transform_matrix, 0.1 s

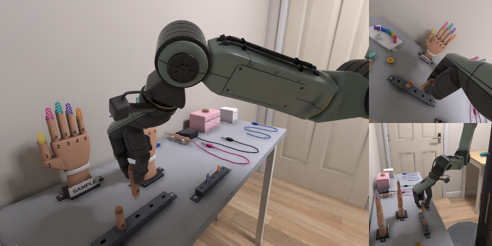R 194 652 127, 0 0 -100, 81 59 0, 2, tips 20 40 148, 21 71 150, 8 53 80, -13 49 72. Base. Camera -157 622 349, 92 -21 -32, -23 -97 -2
matrix: -0.593 0.805 0.000 0.194 0.805 0.593 0.001 0.652 0.000 0.001 -1.000 0.127; gripper: 0.002; thumb: 0.020 0.040 0.148; index: 0.021 0.071 0.150; middle: 0.008 0.053 0.080; ring: -0.013 0.049 0.072
base: 0.000 0.000 0.000

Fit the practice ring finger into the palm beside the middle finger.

matrix: -0.593 0.805 0.005 0.217 0.805 0.593 0.001 0.637 -0.002 0.005 -1.000 0.161; gripper: 0.000; thumb: 0.022 0.056 0.143; index: 0.024 0.053 0.144; middle: 0.008 0.053 0.077; ring: -0.013 0.050 0.069
